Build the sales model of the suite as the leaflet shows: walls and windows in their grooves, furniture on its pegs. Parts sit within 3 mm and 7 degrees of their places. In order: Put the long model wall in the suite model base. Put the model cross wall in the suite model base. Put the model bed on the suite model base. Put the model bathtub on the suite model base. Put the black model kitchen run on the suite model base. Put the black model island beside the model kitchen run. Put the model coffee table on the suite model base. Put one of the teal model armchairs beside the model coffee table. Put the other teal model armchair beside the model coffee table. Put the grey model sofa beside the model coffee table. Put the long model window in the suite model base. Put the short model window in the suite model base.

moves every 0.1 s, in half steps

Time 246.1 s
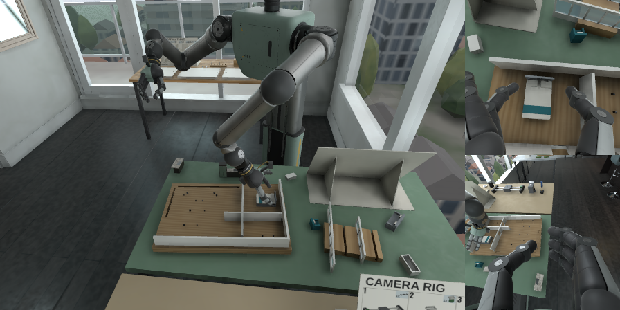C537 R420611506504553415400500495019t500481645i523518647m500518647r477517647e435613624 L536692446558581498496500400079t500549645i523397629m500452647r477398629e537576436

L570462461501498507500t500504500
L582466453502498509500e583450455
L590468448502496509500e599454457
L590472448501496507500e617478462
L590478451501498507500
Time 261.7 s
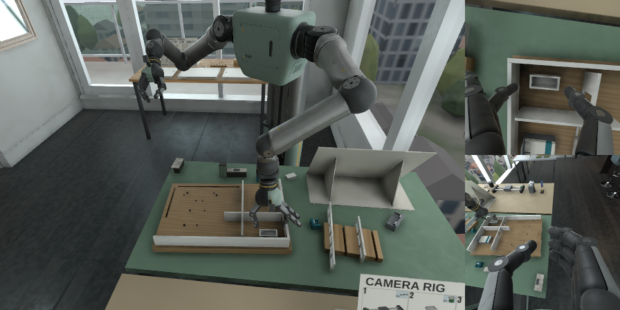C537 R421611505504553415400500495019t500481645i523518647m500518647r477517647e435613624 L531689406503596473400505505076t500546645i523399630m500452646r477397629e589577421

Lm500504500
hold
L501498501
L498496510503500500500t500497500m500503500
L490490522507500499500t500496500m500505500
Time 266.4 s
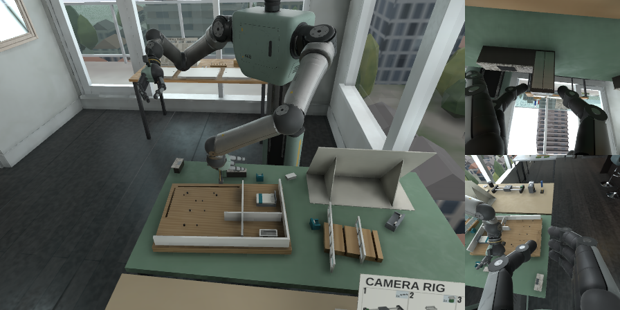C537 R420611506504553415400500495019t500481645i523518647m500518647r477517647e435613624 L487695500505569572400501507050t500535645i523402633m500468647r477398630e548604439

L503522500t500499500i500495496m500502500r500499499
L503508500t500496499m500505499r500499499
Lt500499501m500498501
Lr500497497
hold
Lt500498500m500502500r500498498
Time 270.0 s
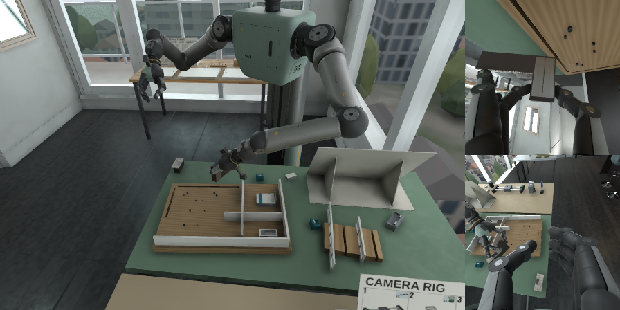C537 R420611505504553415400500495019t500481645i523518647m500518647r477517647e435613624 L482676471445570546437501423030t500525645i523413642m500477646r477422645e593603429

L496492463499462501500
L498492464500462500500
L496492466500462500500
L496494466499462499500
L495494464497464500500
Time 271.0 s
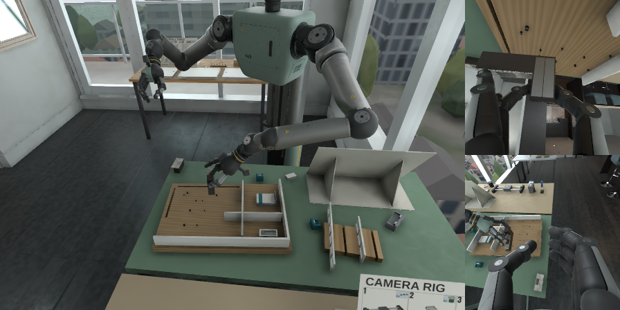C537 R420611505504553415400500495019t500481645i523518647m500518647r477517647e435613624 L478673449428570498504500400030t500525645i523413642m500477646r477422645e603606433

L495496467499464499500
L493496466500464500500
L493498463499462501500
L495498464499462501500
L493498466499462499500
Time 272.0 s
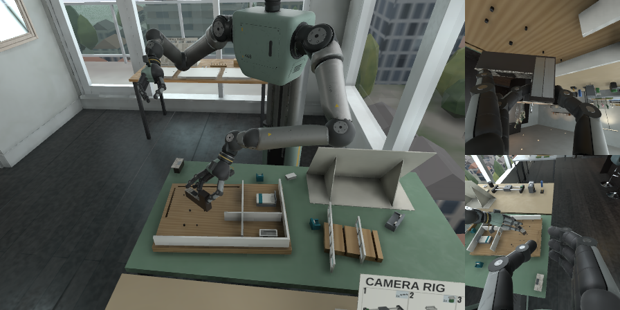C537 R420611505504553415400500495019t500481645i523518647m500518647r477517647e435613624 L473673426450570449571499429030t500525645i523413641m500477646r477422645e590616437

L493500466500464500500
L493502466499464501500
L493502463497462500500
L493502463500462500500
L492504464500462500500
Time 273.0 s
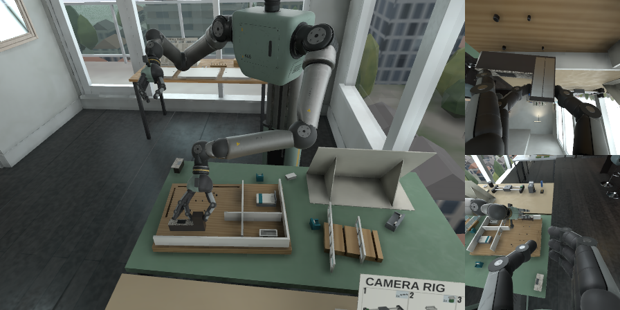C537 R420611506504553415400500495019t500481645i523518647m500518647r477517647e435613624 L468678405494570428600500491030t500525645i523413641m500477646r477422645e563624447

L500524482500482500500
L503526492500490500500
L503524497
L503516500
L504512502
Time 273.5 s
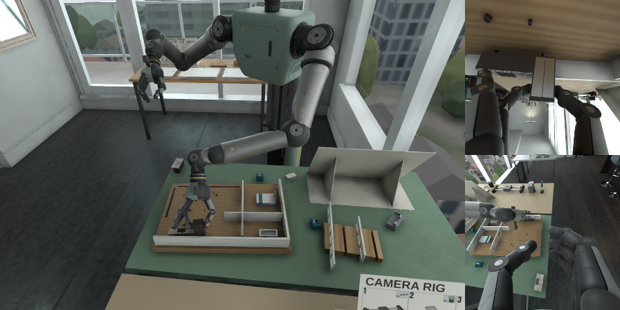C537 R420611506504553415400500495019t500481645i523518647m500518647r477517647e435613624 L468685404498570428600499497030t500525645i523413641m500477646r477422645e558624450

L504508502
L503506500
hold
hold
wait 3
L504500499
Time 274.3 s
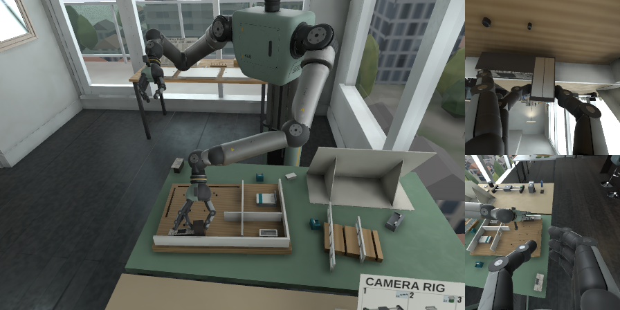C537 R420611506504553415400500495019t500481645i523518647m500518647r477517647e435613624 L468686404498570428600500497030t500525645i523413641m500477646r477422645e557624450

L503500494
L505500490500498503500
L503500489
L505500488501498501500
L505500488501498501500
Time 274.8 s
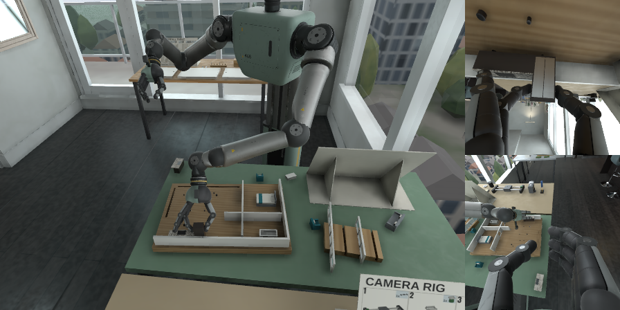C537 R420611506504553415400500495019t500481645i523518647m500518647r477517647e435613624 L468687401498570429600501498030t500525645i523413641m500478646r477422645e558624450

L505502488
L506504492
L506508495
L506512495500496500500
L503498497500500500500
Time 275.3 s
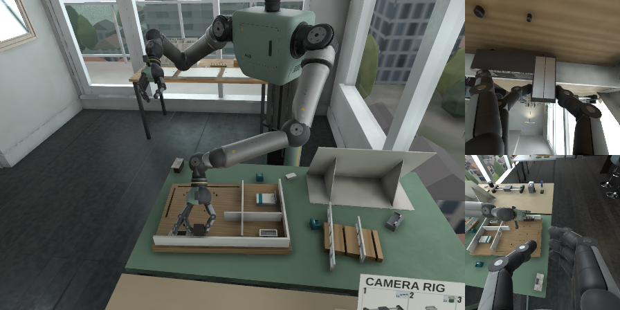C537 R420611506504553415400500495019t500481645i523518647m500518647r477517647e435613624 L468688400497570429600503498030t500526645i523412641m500478646r477422645e558624450

hold
L503498497500498497500
L503498497
hold
hold
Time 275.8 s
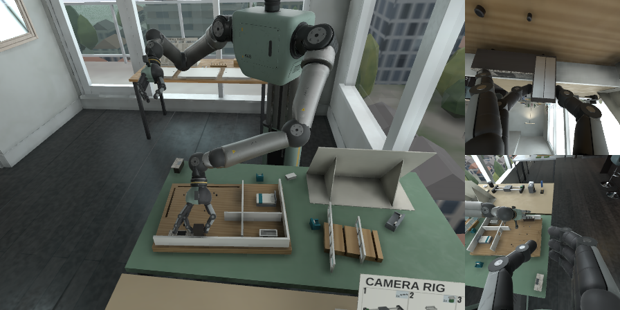C537 R420611506504553415400500495019t500481645i523518647m500518647r477517647e435613624 L468687400497571429600502498030t500526645i523412641m500478646r477422645e558624450

L506500495t500483495i500494496r500493496
Li500492494r500490495
L504500496499496499500i500492494
Li500492494r500491494
Li500493494r500491494
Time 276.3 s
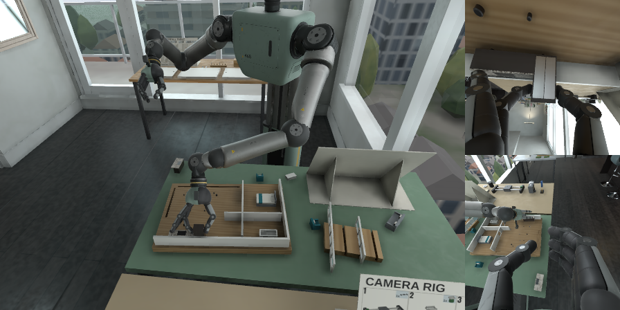C537 R420611506504553415400500495019t500481645i523518647m500518647r477517647e435613624 L468687400498571429600502499030t500526645i523407637m500478646r477412640e557624450

Li500492494r500491494
Lr500491494
Li500496497r500492494
hold
hold
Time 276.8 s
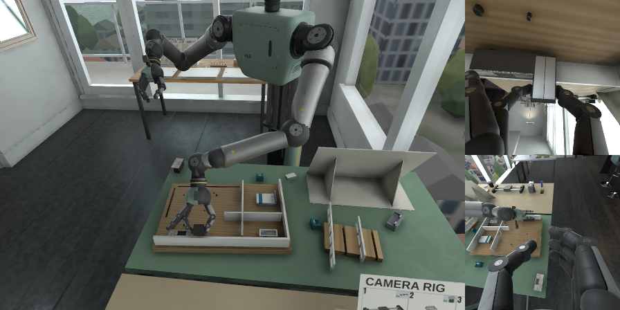C537 R420611506504553415400500495019t500481645i523518647m500518647r477517647e435613624 L468687400498571429600501499030t500526645i523401632m500478646r477399631e557624450

L504496502491498502500
L503494506486498502500
L501492507482500500500
L501494507482500500500
L503496503489498502500
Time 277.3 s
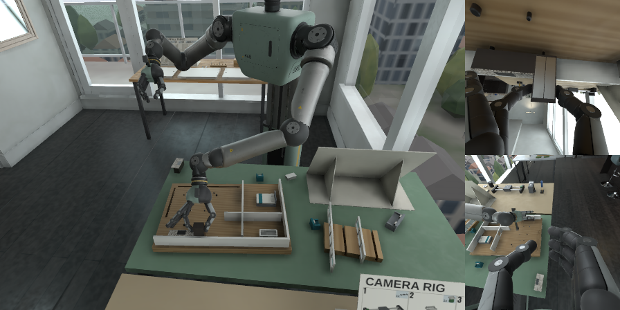C537 R420611505504553415400500495019t500481645i523518647m500518647r477517647e435613624 L468687401498561421600502498030t500526645i523400632m500478646r477399630e556621448

L503498503
hold
hold
hold
hold
L501498504501500501500
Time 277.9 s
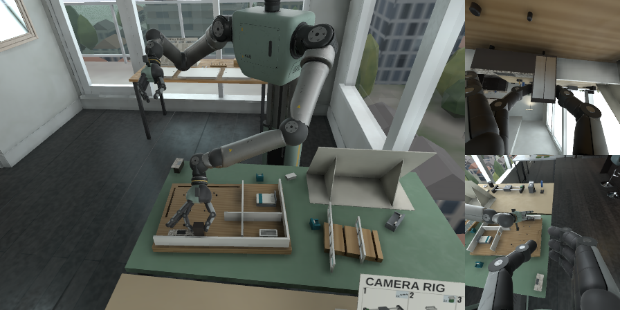C537 R420611506504553415400500495019t500481645i523518647m500518647r477517647e435613624 L468687402498560420600502499030t500526645i523400632m500478646r477399630e555621448

L501498507503502503500
L503500503
L504502499
L503504500
L503506500
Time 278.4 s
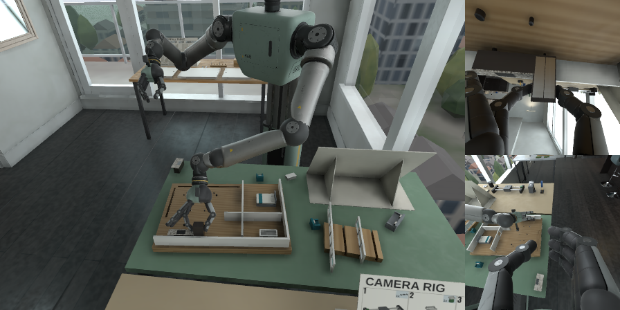C537 R420611506504553415400500495019t500481645i523518647m500518647r477517647e435613624 L467687402496561421600503498030t500526645i523400632m500478646r477399630e556621448

L503508500
L504508502
L503498500
L503498500500500500500
hold
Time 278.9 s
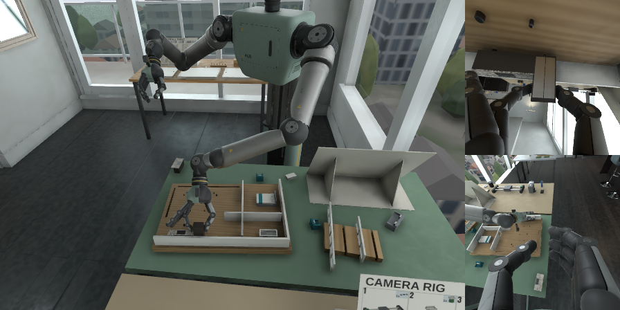C537 R420611506504553415400500495019t500481645i523518647m500518647r477517647e435613624 L467688403496561421600503498030t500526645i523400632m500478646r477399630e555621448

hold
hold
hold
L504496502
L504492502503500500500
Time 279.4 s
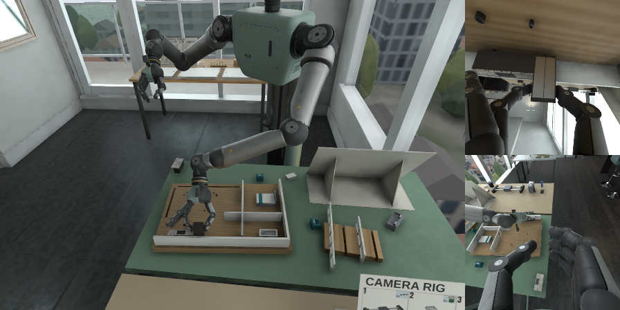C537 R420611506504553415400500495019t500481645i523518647m500518647r477517647e435613624 L467688403496561421600503498030t500526645i523400632m500478646r477399630e556621448

L503492500510502499500
L504494499517502498500
L506496500514502498500
hold
hold
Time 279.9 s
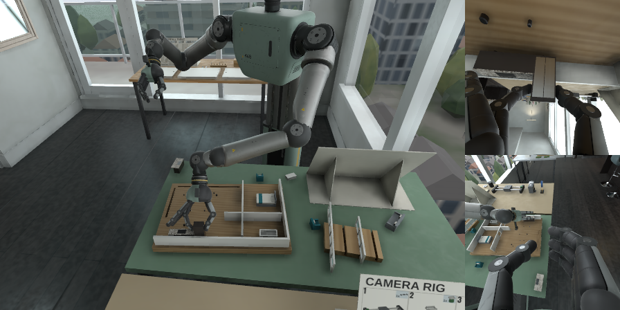C537 R420611506504553415400500495019t500481645i523518647m500518647r477517647e435613624 L468687403496568427600502497030t500526645i523400632m500478646r477399630e558624449

hold
L501496499507502502500
L503494497513506502500
L504494499510504502500
hold
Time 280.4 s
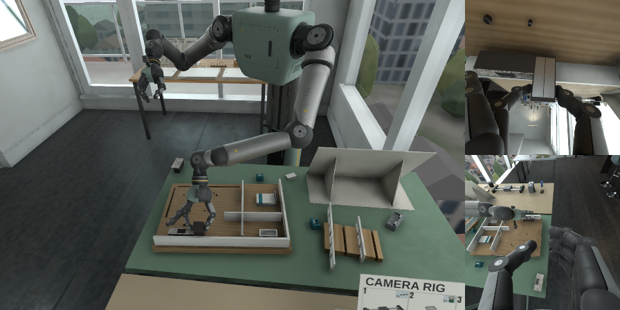C537 R420611506504553415400500495019t500481645i523518647m500518647r477517647e435613624 L468686402494572431600503494030t500526645i523400632m500478646r477399630e560625449

hold
hold
hold
hold
L504498499496500501500
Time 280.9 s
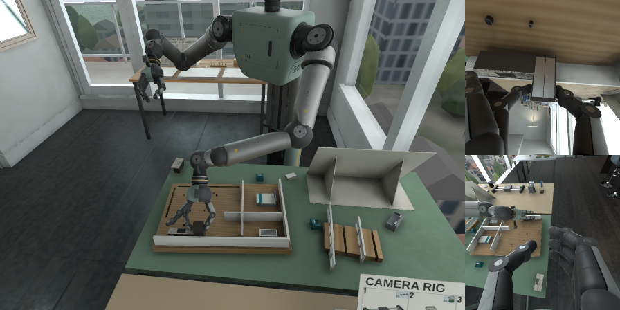C537 R420611506504553415400500495019t500481645i523518647m500518647r477517647e435613624 L468686402494573432600503494030t500526645i523400632m500478646r477399630e560625450

L504498499491498502500
L501498499490498501500
L503500500
L503502500499500501500
L503504500
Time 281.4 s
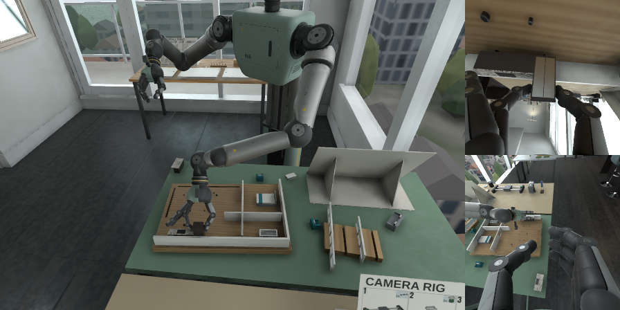C537 R420611506504553415400500495019t500481645i523518647m500518647r477517647e435613624 L468687402494569427600503495030t500526645i523400632m500478646r477399630e559624448

L504506502
L503506500
L503508500
L501508501
hold
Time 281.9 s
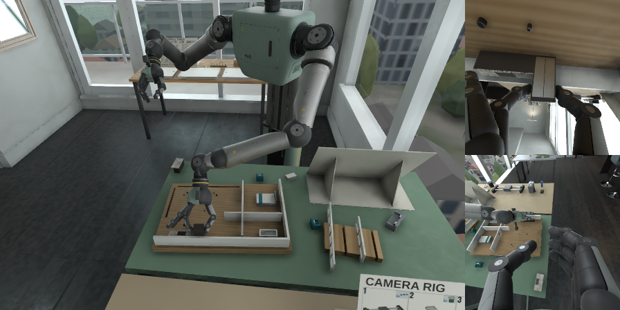C537 R420611506504553415400500495019t500481645i523518647m500518647r477517647e435613624 L468689402494569428600504495030t500526645i523400632m500478646r477399630e559624449

L503500500
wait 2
Lt500491498i500501501m500513496r500498499
Lt500499500i500501500m500501500r500499500
Lt500501500i500499500m500499500
hold
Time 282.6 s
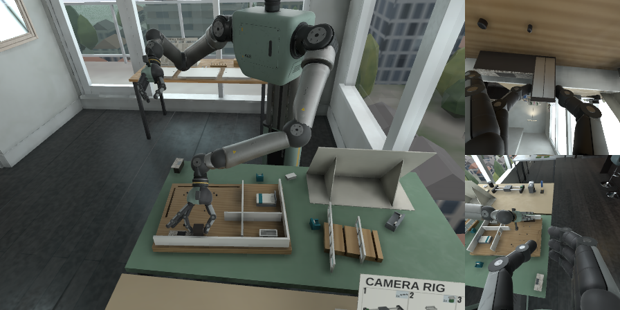C537 R420611506504553415400500495019t500481645i523518647m500518647r477517647e435613624 L468689402494569428600504495033t500527645i523402633m500476646r477398629e559624449

Lt500501500i500498498m500500499r500501501
Lt500501500i500499499m500499500
Lt500505500m500495500
Lt500508499i500498499m500491500r500499499
Li500498498m500493500r500499499
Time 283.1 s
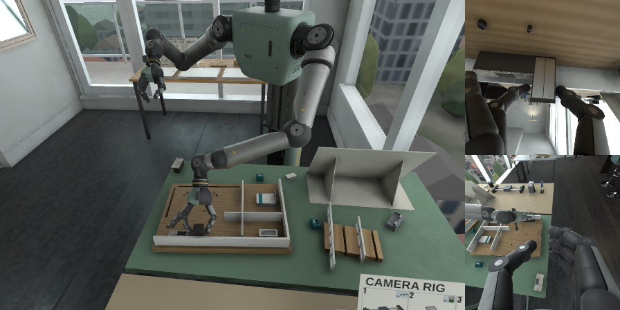C537 R420611506504553415400500495019t500481645i523518647m500518647r477517647e435613624 L468690402494569428600504495045t500533645i523399630m500470646r477399631e559624449

Lt500503499
Lt500501500i500499499r500498498
Li500496496
Li500496496
Li500496496r500497497
Lt500499500i500498498
hold
L503492500
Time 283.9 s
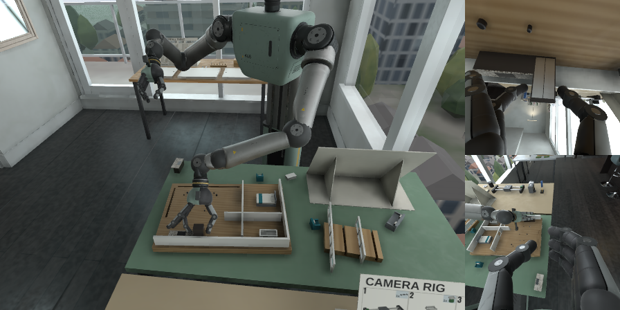C537 R420611506504553415400500495019t500481645i523518647m500518647r477517647e435613624 L468689402494569428600504495049t500534645i523402633m500468646r477400631e559624449

L503484500i500498498
L503478500
L501474501
L503478500i500498498
hold
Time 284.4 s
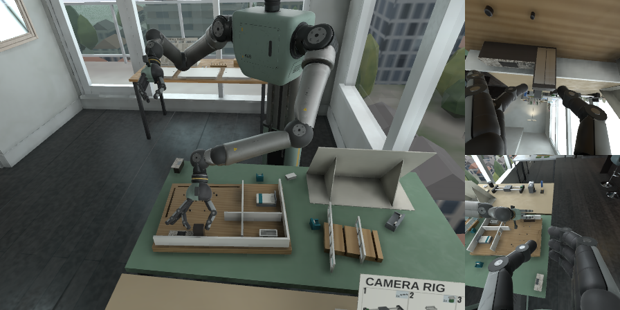C537 R420611506504553415400500495019t500481645i523518647m500518647r477517647e435613624 L468684402494569428600504495049t500534645i523404635m500468646r477400631e560624448

hold
L503498500i500496497
hold
Rt500497501i500504501m500503501r500505502
Rt500483505i500521505m500516504r500518504 Li500496496
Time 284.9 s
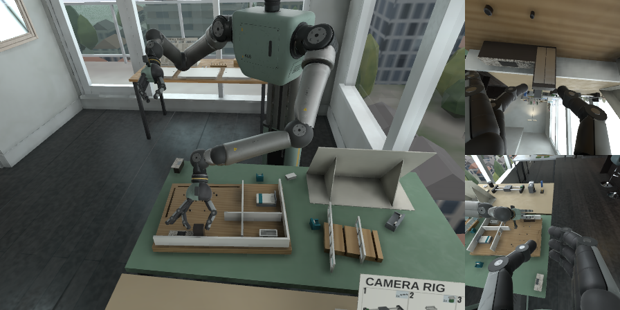C537 R420611506504553415400500495021t500480645i523520647m500519647r477520648e435613624 L468684402494569428600504495049t500534645i523401632m500468646r477400631e560624448

Rt500463505i500555500m500536504r500548502 Li500496496
Rt500454501i500566491m500547500r500567490
Rt500459497i500561479m500542496r500559484
Rt500473495
Rt500484496i500518488r500517490
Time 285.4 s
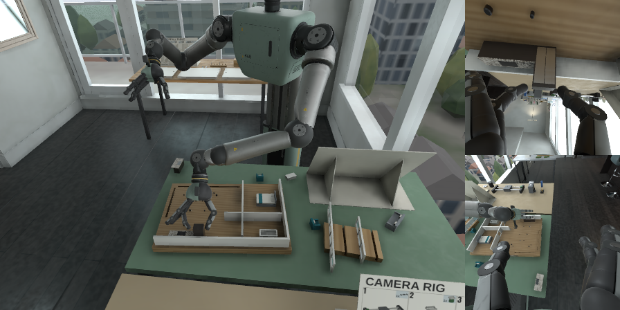C537 R420611506504553415400500495124t500431647i523596634m500572647r477592637e435613624 L468684402494569427600504495049t500534645i523401633m500468646r477400631e560624448

Ri500509493r500511492
Rt500495498r500509493
R504500502500496500500t500501499m500497500 L504490502
R506504503501492501500t500506499m500493500e493484507 L501474501
R505510506504484502500t500509500m500490500e486470515 L503454497
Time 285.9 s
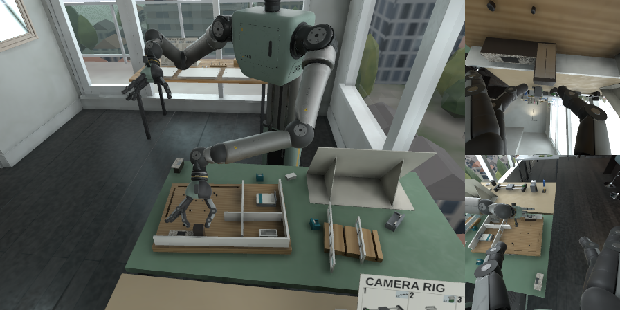C537 R421612506508554416400500491121t500430646i523603629m500569647r477602629e435612625 L467680402494569427600504495049t500534645i523401633m500468646r477400631e560623448

R507518507506476500500t500510499m500490499e482458516 L506434492500502500500
R507524507506472500500t500509499m500490499e478448514 L515426478500510500500
R508528509507468502500t500508500m500496500e476452506 L529430458499518499500
R509532510507466502500t500505500m500496500 L546440440497524500500
R510532508506466503500t500502501i500499501m500488501r500499501e474474480 L556452433497530500500
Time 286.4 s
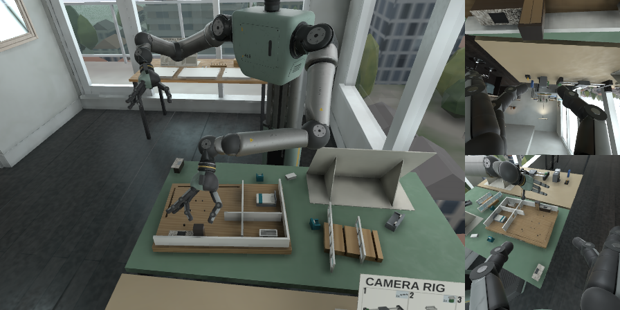C537 R422619508529558424406501465101t500440645i523603629m500559647r477602629e429600627 L473663393485568428598503482049t500534645i523401633m500468646r477400631e573622443

R510536508507466505500t500496500i500499500m500499500r500501500e473472476 L564464437497532497500
R509538510507466505500t500499500m500501500e470468470 L569472446499534496500
R508540512507466505500t500501500m500501500e472476463 L573478456499534496500
R508544512507466505500t500504499i500504496m500502499e474488453 L577484463500534494500
R509546510507466505500t500503499i500504496e476492449 L579490474500534494500
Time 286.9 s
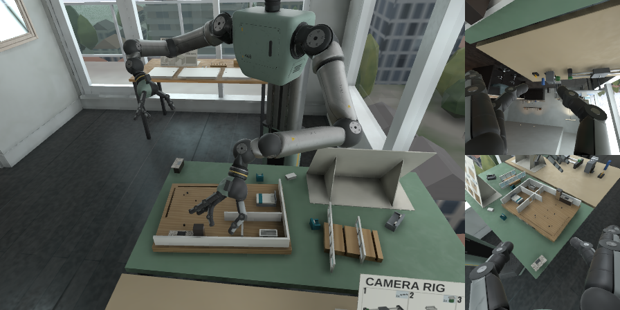C537 R425632511551564442425500434096t500441645i523599633m500555647r477602630e422594620 L493656378464567435586498449049t500534645i523401633m500468646r477400631e597619440

R510550508505466506500i500504496m500502500e477496445 L584492483502534493500
R510552508505466506500e479494444 L585494493503534492500
R511558509505464506500e479488441 L589496503505534493500
R511564509505464506500e480484440 L593500516506534492500
R511570509504466507500i500504496e480480440 L595502525506534492500
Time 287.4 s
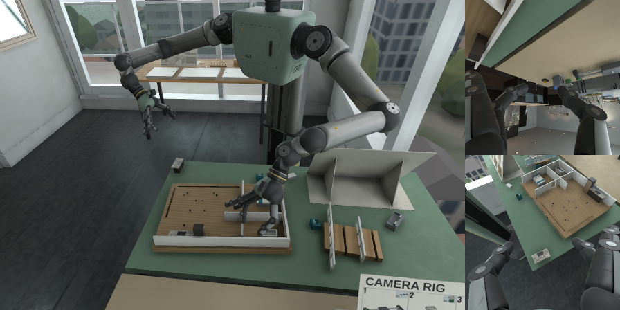C537 R427648513563569465451500413097t500442645i523598633m500557647r477602630e417590606 L517656380451572451565493424049t500534645i523401633m500468646r477400631e623604440

R511580509504466507500e485486435 L596502532507532493500
R509590510504468507500e488492430 L593502540509530492500
R508598509504470507500e492496426 L591502547510530491500
R507600507502474509500i500504496e495496429 L587502551510528493500
R507598507501480507500e499500436 L575502551510524496500
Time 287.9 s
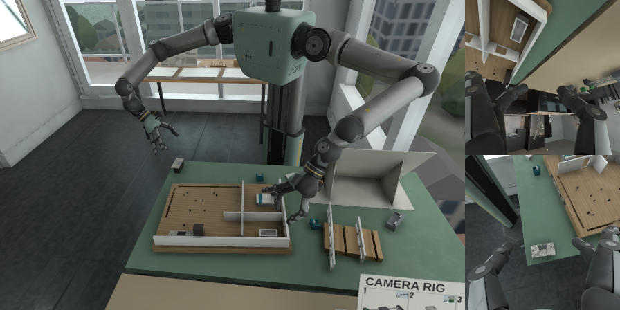C537 R429674515567573485477500403097t500442645i523598634m500557647r477602630e414588588 L541658392446579472541496409049t500534645i523401633m500468646r477400631e643576444

R504594507501488504500e504512442 L564500547509520495500
R503584506500492503500e511524450 L550500541507514496500
R501564504i500504496 L534500531506510497500
R501546504 L520500519504506499500
R501530504
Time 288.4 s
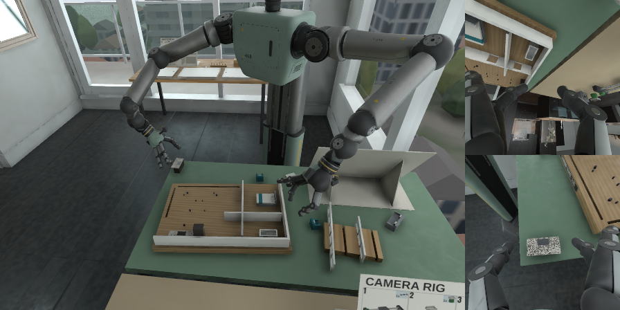C537 R429692516566574488482500402097t500442645i523597634m500557647r477602630e416593576 L551658400445582482531500405049t500534645i523401633m500468646r477400631e645557445

R503520503 L504498504
R501514501i500504497
R501508501
R500504503
R500502503i500504496
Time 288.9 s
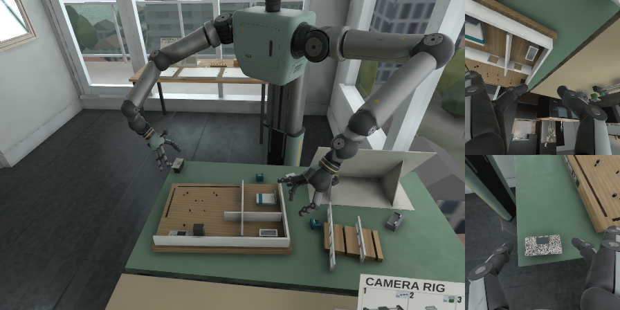C537 R429695516566574488482500402097t500442645i523600632m500557647r477602630e417595575 L551658400445582483531500405049t500534645i523401633m500468646r477400631e645556445

hold
Ri500504497
Ri500502498
Ri500504497
hold
Ri500501499
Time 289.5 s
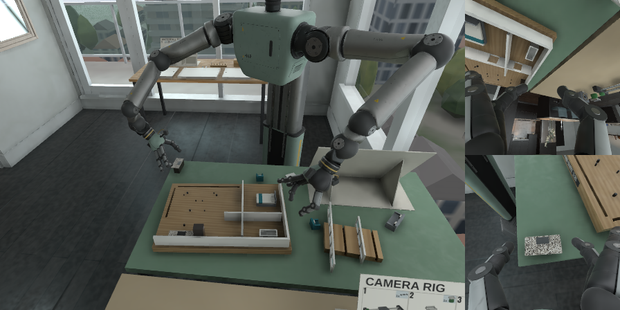C537 R429695516566574488482500402097t500442645i523603629m500557647r477602630e417595575 L551658400445582483531500405049t500534645i523401633m500468646r477400631e645556445

hold
Ri500501499
L498498504
hold
hold
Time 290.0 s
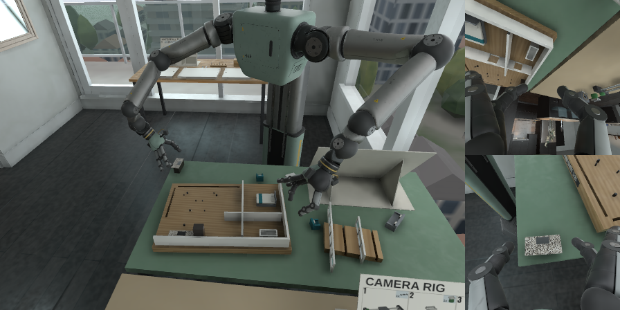C537 R429695516566574488482500402097t500442645i523601631m500557647r477602630e417595575 L551658400445582482531500405049t500534645i523401633m500468646r477400631e645557445

hold
R510504502500498500500t500502500m500497500
R517512501t500504501i500501499m500494501r500500499
R517526501t500501500i500502498m500499500r500501499
R510540502t500501500m500498500r500501499
R503542503t500507500i500500499m500489500r500501499
